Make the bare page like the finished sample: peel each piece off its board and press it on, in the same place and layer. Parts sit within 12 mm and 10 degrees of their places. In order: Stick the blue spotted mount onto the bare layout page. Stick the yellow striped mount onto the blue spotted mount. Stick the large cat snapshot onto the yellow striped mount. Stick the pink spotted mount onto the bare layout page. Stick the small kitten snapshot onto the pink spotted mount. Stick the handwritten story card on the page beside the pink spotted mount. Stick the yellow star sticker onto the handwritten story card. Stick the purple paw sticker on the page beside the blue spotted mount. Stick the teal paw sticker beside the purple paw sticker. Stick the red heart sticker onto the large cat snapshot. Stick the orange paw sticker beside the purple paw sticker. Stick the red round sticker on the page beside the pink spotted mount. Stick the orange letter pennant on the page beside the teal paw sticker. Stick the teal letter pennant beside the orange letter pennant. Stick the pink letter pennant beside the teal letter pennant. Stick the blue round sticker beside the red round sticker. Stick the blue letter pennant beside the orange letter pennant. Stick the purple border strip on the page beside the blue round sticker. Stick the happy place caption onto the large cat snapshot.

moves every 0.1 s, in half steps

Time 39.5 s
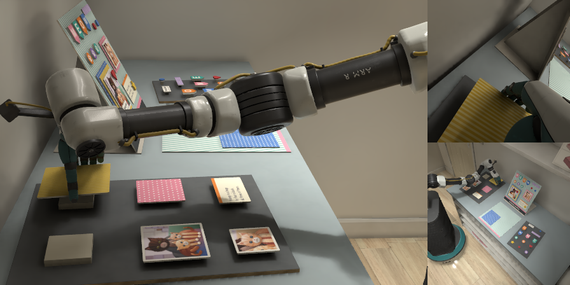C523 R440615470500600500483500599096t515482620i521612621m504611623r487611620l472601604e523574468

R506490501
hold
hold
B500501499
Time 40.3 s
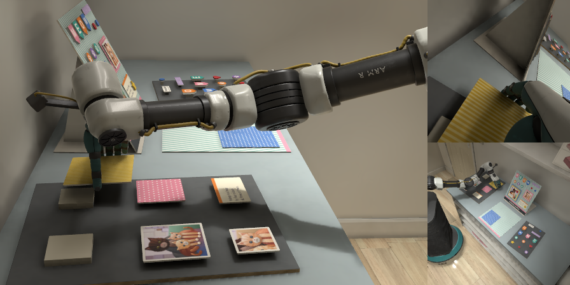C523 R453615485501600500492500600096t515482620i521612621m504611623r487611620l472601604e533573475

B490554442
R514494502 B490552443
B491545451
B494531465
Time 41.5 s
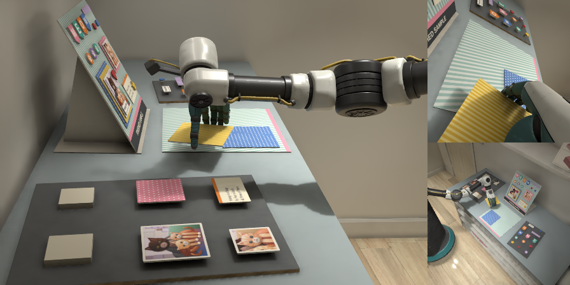C523 R499614531500600500526500597096t515482620i521613621m504611623r487611620l472602604e572574494

B532514429
B534514425
B535514423
B536515420
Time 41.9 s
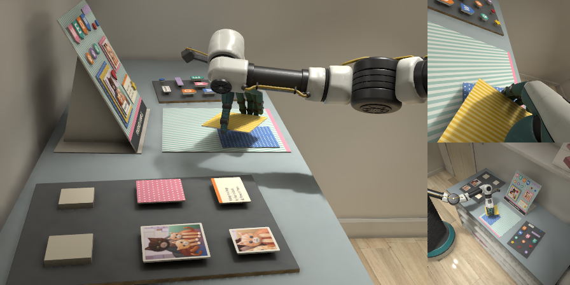C523 R519614553500600500547500588096t515482620i521613621m505611624r487611620l472602604e582574500

B535515420
B535514422
B533513427
B530513432
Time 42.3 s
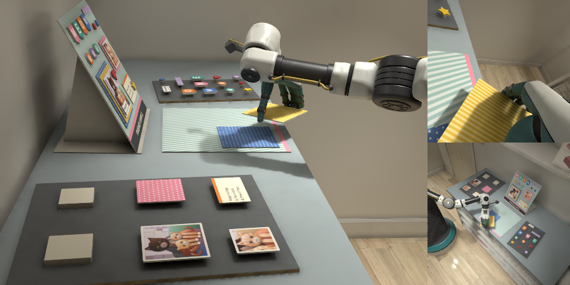C523 R545614571500600500565500576096t515482620i521613621m505611624r487611620l472602604e595574505

B526512441
B523510448
B518508459
B513506470
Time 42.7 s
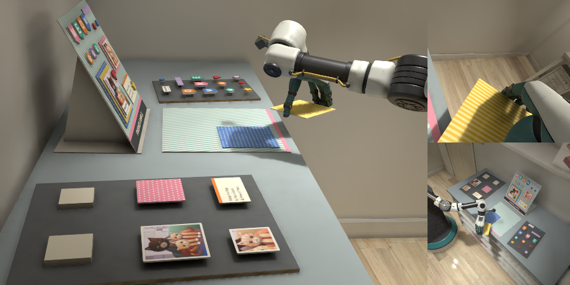C523 R563614579500600500576500566096t515482620i521613621m505611624r487611620l472602604e604574507

B509504481
B504502492
hold
hold
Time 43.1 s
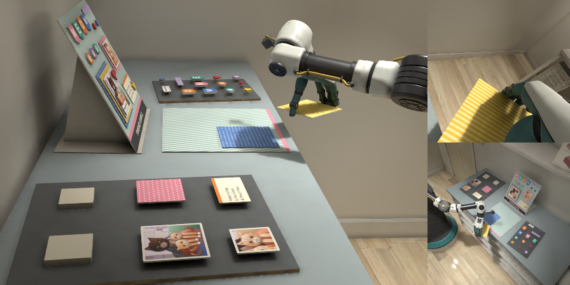C523 R566614580500600500577500564096t515482620i521613621m505611624r487611620l472602604e605574507

R498494491500494500500
R487494487500488500500
R475494481500482500500
R467494478500476500500i501496501m500497500
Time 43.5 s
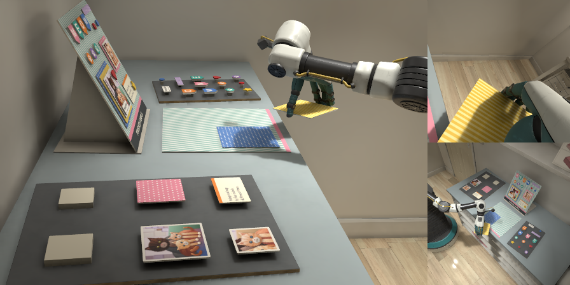C523 R562614578500600499570500571096t515482620i521613621m505611624r487611620l472602604e606574507

R459494474501470502500
R454492470501464502500
R451492470500462500500
R451492470500464500500
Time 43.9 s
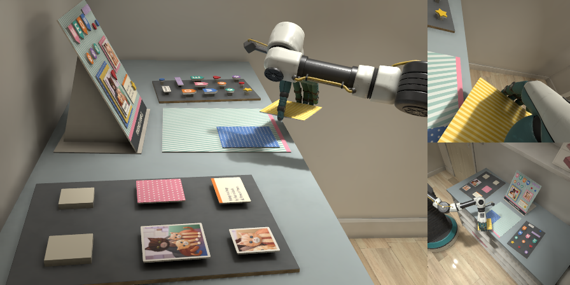C523 R551613573500600500550500587096t515482620i521612621m504610623r487611620l472602604e607576506

R448492470498464501500
R448492470498464501500
R448492470501464502500
R448492470501462502500
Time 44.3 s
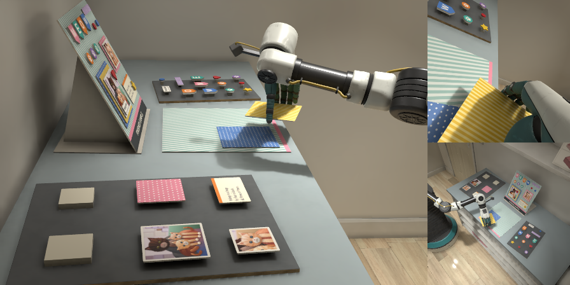C523 R540612567500600500526500597096t515482620i521612621m504610623r487611620l472602604e604580504

R449492471500462500500
R451494470500464500500
R455492472501468502500
R460494475501472502500
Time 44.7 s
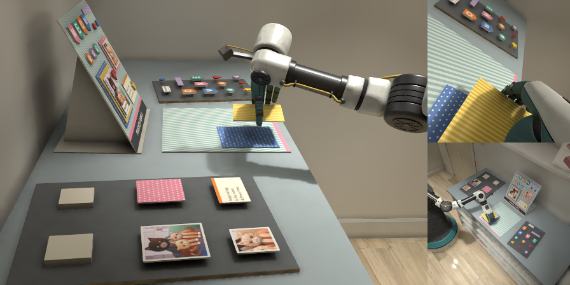C523 R529612561500600500500500600096t515482620i521612621m504610623r487611620l472602604e601582501

R471492482501478502500
R482494487498484501500
R492494493t499504501i499496502
hold
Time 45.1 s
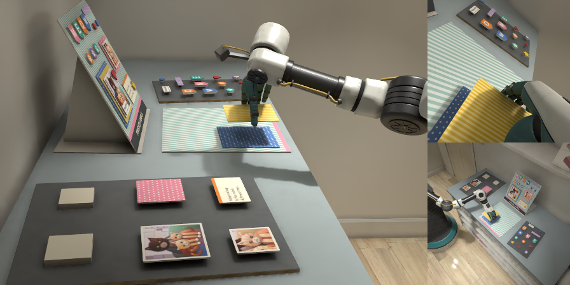C523 R525611559500600500491500600096t515482620i521613621m504610623r487611620l472602604e599583499

hold
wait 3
R504496499
R504496502
hold
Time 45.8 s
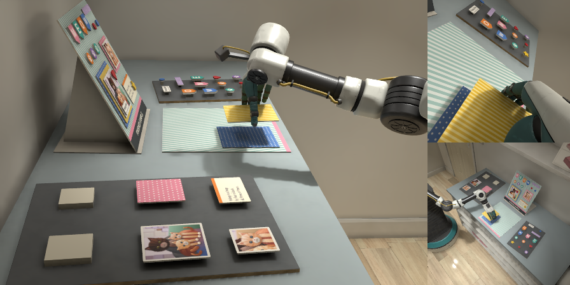C523 R525612560500600500491500600096t515482620i521613621m504610623r487611620l472602604e599583499

hold
hold
R501506494
R499520493
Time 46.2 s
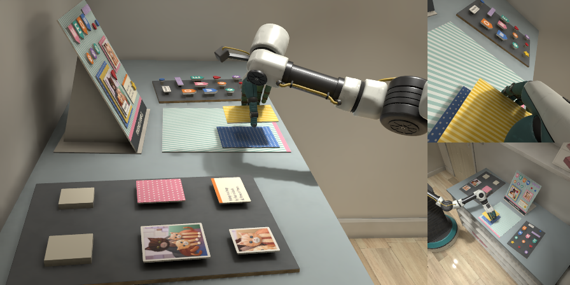C523 R525613559500600500491500600096t515482620i521613621m504610623r487611620l472602604e599583499

R498536494502498499500
R499546496
R499542496
R502530496t499503501i500497501m500498501r500497501
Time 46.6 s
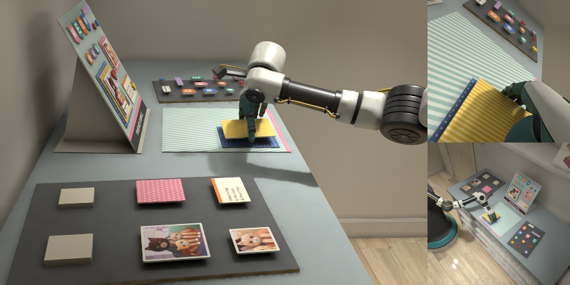C523 R524622559500600500490500600096t515482620i521613621m504610623r487611620l472602604e598587496

R503512498t500501500i500499500m500499500r500499500l500501500
Rt500499499i500501499m500501499r500501499
Rt500497498i500503498m500503498r500503498l500502499
Rt499496497i500504497m500504497r500504497l500503498
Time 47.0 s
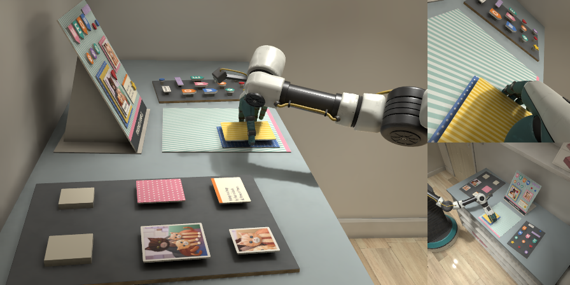C523 R524623559500600500490500600096t515479618i521615619m504613622r487613618l472604603e598588496

R503496498t499497498
R503496495t500499499i500504497m500505497r500505497l500510492
R504492486t500499499i500502499
R503488475
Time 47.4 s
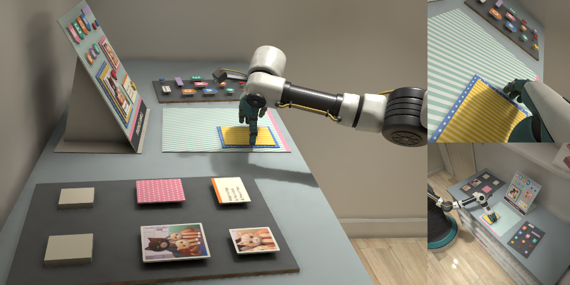C523 R524623557500600500490500600096t515477616i521619617m504618619r487618615l473610598e599588496

R501490456t500499500i500499501l499506495
R501498440l499504497
R501502446i500499500
R502504460
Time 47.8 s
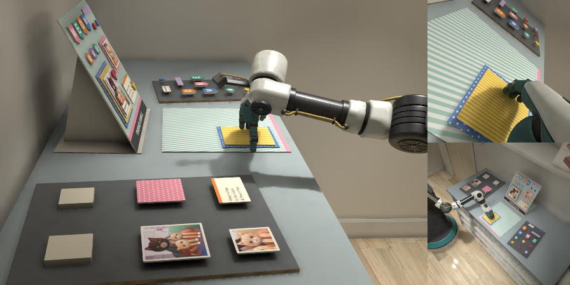C523 R524623548500600501490499600096t515476617i521617617m504618618r487619615l472614595e602591495

R502508480l500501499
R502512493
R503508498
hold
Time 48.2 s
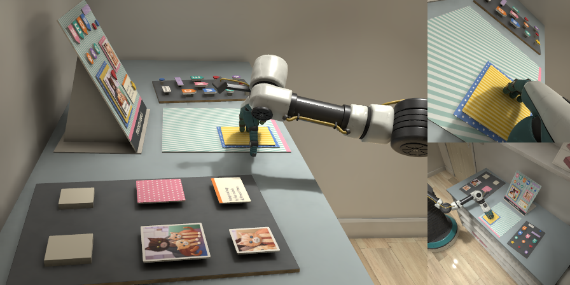C523 R524625546500600501490499600096t515476617i521617617m504619618r487619615l472614595e603593494

R502504499
hold
R502500499m500499501
R502488499
